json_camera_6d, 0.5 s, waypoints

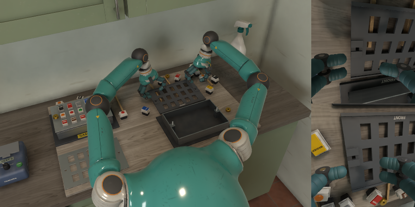R 200 -110 1461, -22 80 56, -90 6 -44, 46, tips 0 -32 130, 12 31 130, -12 31 130. L -1 -49 1401, 28 65 71, 88 -47 8, 46, tips 0 32 130, 12 -31 131, -12 -31 131. Base. Camera 1880, -3 -75 -66
{"right": {"position": [0.200, -0.110, 1.461], "rotation": [0.385, 0.598, -0.703, -0.896, 0.060, -0.439], "gripper": 0.046, "thumb": [0.000, -0.032, 0.130], "index": [0.012, 0.031, 0.130], "middle": [-0.012, 0.031, 0.130]}, "left": {"position": [-0.001, -0.049, 1.401], "rotation": [-0.387, -0.600, 0.700, 0.877, -0.473, 0.081], "gripper": 0.046, "thumb": [0.000, 0.032, 0.130], "index": [0.012, -0.031, 0.131], "middle": [-0.012, -0.031, 0.131]}, "base": [0.000, 0.000, 0.000]}

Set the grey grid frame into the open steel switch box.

{"right": {"position": [0.204, -0.074, 1.498], "rotation": [0.385, 0.604, -0.698, -0.894, 0.055, -0.445], "gripper": 0.046, "thumb": [0.000, -0.032, 0.130], "index": [0.012, 0.031, 0.131], "middle": [-0.012, 0.031, 0.131]}, "left": {"position": [0.005, -0.012, 1.444], "rotation": [-0.387, -0.600, 0.700, 0.878, -0.472, 0.081], "gripper": 0.046, "thumb": [0.000, 0.032, 0.129], "index": [0.012, -0.031, 0.131], "middle": [-0.012, -0.031, 0.131]}, "base": [0.000, 0.000, 0.000]}
